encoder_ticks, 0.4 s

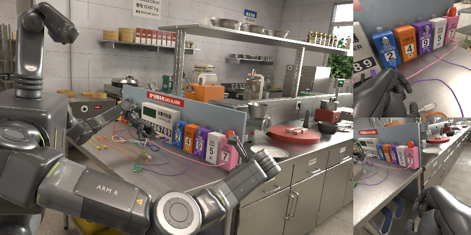R joints 73 16 -53 56 100 -72 -3, 576 15 133, -48 47 -74, 71 71 -1, 10, tips 18 29 106, 17 65 108, 7 43 74, -10 40 66, -21 40 59. L joints 18 59 31 60 79 -84 -16, 421 639 83, 12 -48 -87, -97 -23 0, 10, tips 17 -29 107, 17 -65 108, 6 -44 75, -10 -40 66, -22 -39 60. Torso joints 249. Base. Camera 219 -746 526, 24 95 -21, 97 -23 6
2878,2227,1442,2689,3187,1232,2014,10,18,29,106,17,65,108,7,43,74,-10,40,66,-21,40,59,2255,2718,2397,2729,2947,1097,1866,10,17,-29,107,17,-65,108,6,-44,75,-10,-40,66,-22,-39,60,249,0,0,2048

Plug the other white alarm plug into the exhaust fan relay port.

2878,2227,1442,2689,3187,1232,2014,10,17,29,107,17,65,108,7,43,74,-10,40,66,-21,40,59,2211,2664,2407,2776,2929,1134,1872,6,17,-31,106,18,-63,108,6,-43,74,-10,-40,67,-21,-39,60,249,0,0,2048
